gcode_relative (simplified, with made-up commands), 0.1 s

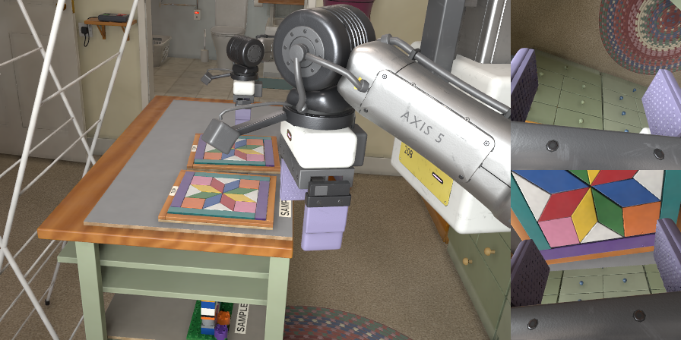R 368 -472 980, 0 0 -100, -15 -99 0, 94. L 419 368 1156, 0 0 -100, 0 -100 0, 94. Base. Camera 563 834 1419, -16 -90 -41, -99 16 5

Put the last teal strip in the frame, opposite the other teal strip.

M2
